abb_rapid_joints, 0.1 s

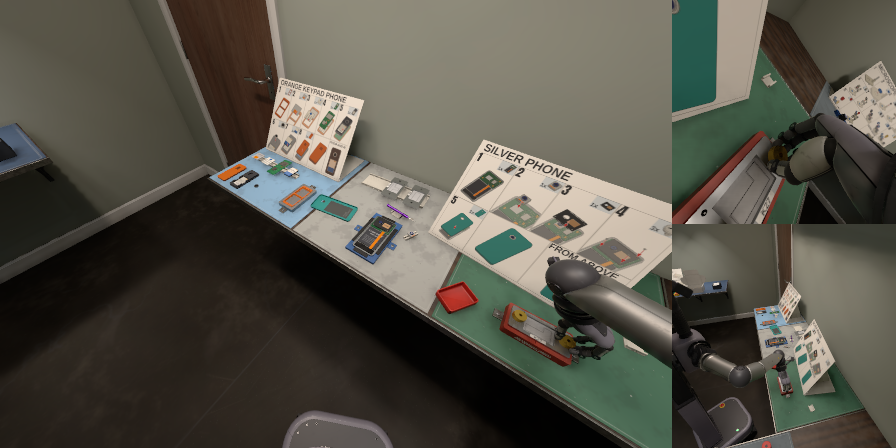R joints 137 78 24 105 -112 -97 139, 374 -454 41, 0 0 -100, -41 -91 0, 15, tips 10 25 104, 19 51 105, 3 55 106, -11 48 102. Torso joints 715. Base. Camera 130 10 588, 67 11 -73, 15 -99 0
MoveAbsJ [137.4,78.4,23.9,105.4,-112.1,-96.8,138.6], vmax, fine, tool0;
g_MoveTo 15.3;
Set_thumb [9.6,25.2,103.8];
Set_index [19.1,51.2,104.9];
Set_middle [2.9,55.0,105.8];
Set_ring [-10.8,48.0,102.1];
Set_torso [715.1];
Set_base [0.0,0.0,0.0];

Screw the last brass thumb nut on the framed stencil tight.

MoveAbsJ [138.9,79.3,24.0,105.8,-112.3,-98.5,138.0], vmax, fine, tool0;
g_MoveTo 1.2;
Set_thumb [13.6,32.7,101.3];
Set_index [18.1,47.2,103.4];
Set_middle [2.9,50.5,104.3];
Set_ring [-10.8,48.1,102.1];
Set_base [0.1,-0.1,0.0];
